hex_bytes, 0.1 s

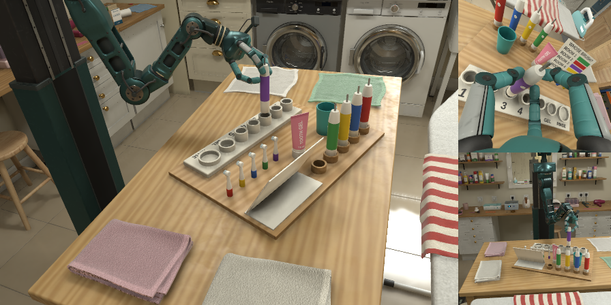R 58 441 1005, 59 50 -63, -70 -7 -71, 27, tips 0 -27 152, 17 10 151, -17 10 151. Base. Camera 635, -5 58 82, 100 8 0

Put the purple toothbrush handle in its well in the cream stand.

7EB80580682681D7D6EAE800800800800800800800800800800800800
